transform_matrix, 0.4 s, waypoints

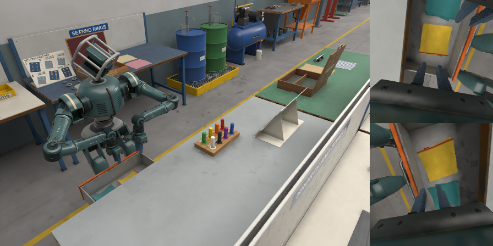R 305 -123 853, 1 6 -100, 100 1 1, 27. L 360 6 885, 3 -13 -99, -100 -1 -3, 27. Base. Camera 1450 -676 1889, -59 59 -54, 72 69 -3
right matrix: -0.006 1.000 0.009 0.305 0.998 0.006 0.063 -0.123 0.063 0.010 -0.998 0.853; gripper: 0.027
left matrix: 0.003 -1.000 0.026 0.360 -0.991 -0.007 -0.135 0.006 0.135 -0.025 -0.991 0.885; gripper: 0.027
base: 0.000 0.000 0.000

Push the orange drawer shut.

right matrix: -0.010 1.000 -0.003 0.199 1.000 0.010 -0.020 -0.126 -0.019 -0.003 -1.000 0.797
left matrix: 0.003 -1.000 0.026 0.360 -0.991 -0.007 -0.135 0.006 0.135 -0.026 -0.991 0.885
